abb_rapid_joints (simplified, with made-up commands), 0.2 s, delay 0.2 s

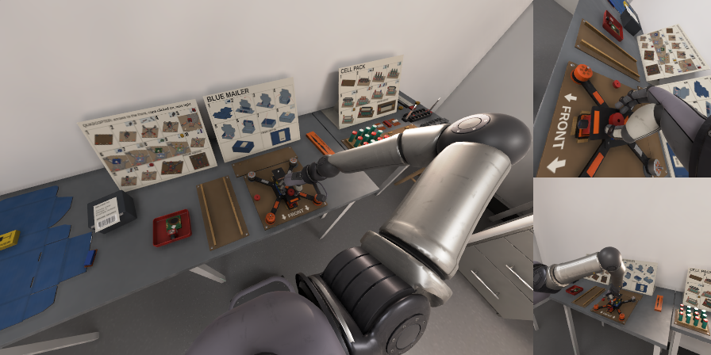R joints 143 59 -5 116 -14 -13 -85, 401 -240 73, 0 0 -100, 60 80 0, 31, tips 13 17 105, 20 61 105, 6 61 106, -9 34 55. Torso joints 812. Base. Head -22 55. Camera 116 -30 664, 53 -21 -82, -38 -93 0
MoveAbsJ [143.2,59.1,-4.7,116.1,-14.0,-13.5,-85.5], v10, fine, tool0;
g_MoveTo 31.4;
Set_thumb [12.6,17.4,104.5];
Set_index [20.3,61.3,105.4];
Set_middle [5.7,61.4,105.5];
Set_ring [-8.5,33.7,55.1];
Set_torso [812.5];
Set_base [0.0,0.0,0.0];
Set_head [-22.0,55.1];

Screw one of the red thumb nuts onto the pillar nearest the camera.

MoveAbsJ [119.4,51.5,21.2,91.7,-24.6,-61.2,-124.2], v600, fine, tool0;
g_MoveTo 31.1;
Set_thumb [11.9,17.2,104.5];
Set_index [20.3,61.4,105.4];
Set_middle [5.7,61.3,105.5];
Set_ring [-8.5,33.8,55.0];
